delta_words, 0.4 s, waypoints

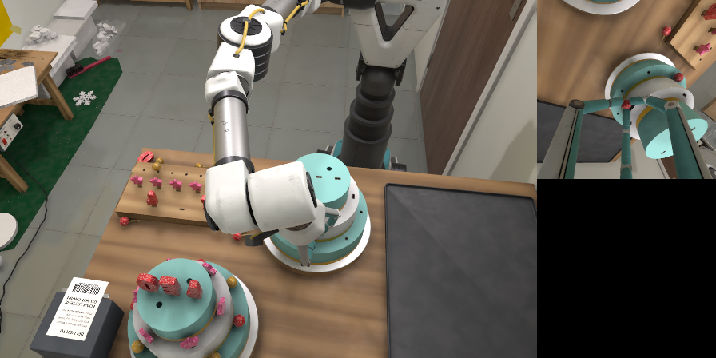R 56 690 386, 18 93 32, 10 -34 93, 13, tips 0 -13 198, 11 6 198, -12 6 199. Base. Camera 1638, -3 79 61, 100 4 0

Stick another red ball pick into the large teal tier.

R down 8 near 1 tipaway 1 tipright 1 close 13t500506498i491495496m509495497 B500500500
